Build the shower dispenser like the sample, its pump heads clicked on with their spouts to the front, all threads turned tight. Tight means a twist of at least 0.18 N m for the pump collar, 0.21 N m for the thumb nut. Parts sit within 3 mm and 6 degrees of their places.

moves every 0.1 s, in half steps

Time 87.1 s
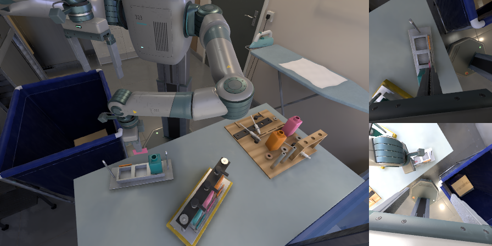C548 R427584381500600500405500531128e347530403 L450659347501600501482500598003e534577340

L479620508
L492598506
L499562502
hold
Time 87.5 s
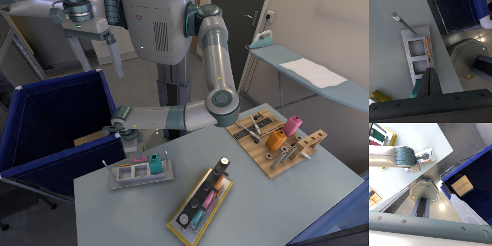C548 R427584381500600500405500531128e347530403 L447676348500600501482499598003e530588342

hold
hold
hold
hold
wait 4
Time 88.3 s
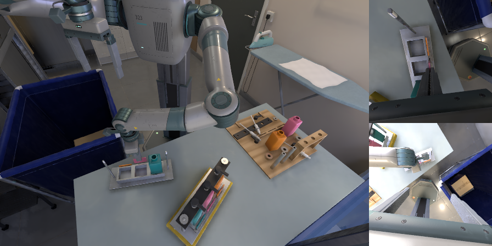C548 R427584381500600500405500531128e347530403 L447677348500600500482500598003e530589343

L499518502500502500500
L499538502
L499550502
L499544502
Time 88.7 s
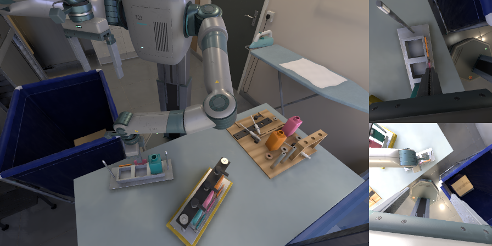C548 R427584381500600500405500531128e347530403 L447683348500600500483499599003e529592343

L499528502
hold
L501504503
hold
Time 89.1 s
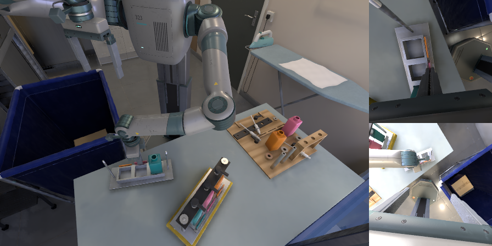C548 R427584381500600500405500531128e347530403 L447686348500600500483500599003e529594344

hold
L502504501
L502510501
L501510503
L501506503500500500513
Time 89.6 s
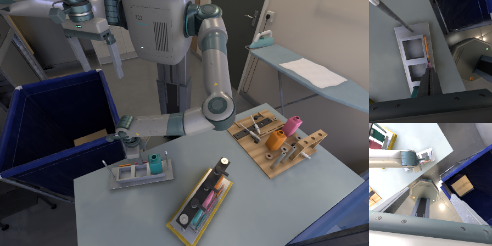C548 R427584381500600500405500531128e347530403 L447687348500600500483500599003e529595344

hold
hold
hold
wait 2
L502474501
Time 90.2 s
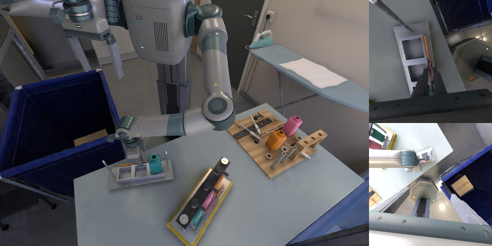C548 R427584381500600500405500531128e347530403 L447687348500600500483500599016e529595344

L504444501e506464489
L515408499
L529382495500500500540
L549372493500500500540
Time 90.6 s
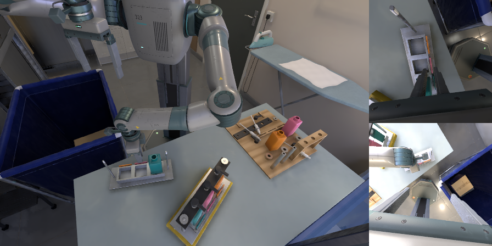C548 R427584381500600500405500531128e347530403 L449676347499600500483500599021e532588342

L567372488500500500540
L591390486501500498528
L609408483e611434507
L626426482
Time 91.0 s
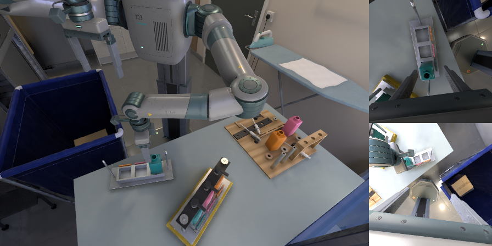C548 R427584381500600500405500531128e347530403 L464656344499600500483500599080e546577342

L634436483501502498500
L638442484
L638444489
L639444493
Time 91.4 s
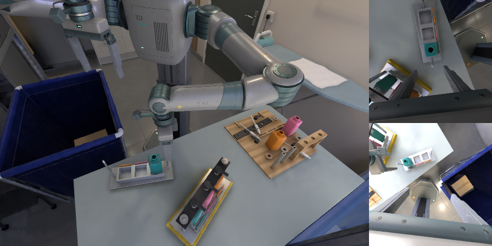C548 R427584381500600500405500531128e347530403 L483648341500600500484500599080e567569347

L638444497e627460563
L639446499
L640448502
L642458504
